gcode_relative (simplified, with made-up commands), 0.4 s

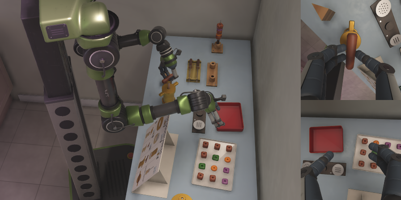R 552 -180 944, 49 -8 -87, -17 -99 0, 74, tips 0 -46 145, 12 45 147, -12 45 146. L 382 99 949, 1 0 -100, 51 -86 0, 17, tips 0 17 144, 12 -17 146, -12 -17 146. Base. Camera 89 -1247 2409, 9 64 -76, 98 -18 -3

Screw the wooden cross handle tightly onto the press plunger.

T1 G91 G1 X0.0 Y0.0 Z0.0 A0.0 B0.0 C0.0 S74.4
T2 G91 G1 X-8.8 Y10.1 Z38.9 A1.2 B-2.8 C-0.1 S40.1
T2 M100 (thumb) 0.0 12.8 1.3
T2 M100 (index) 0.0 -11.9 0.3
T2 M100 (middle) 0.0 -12.0 0.3
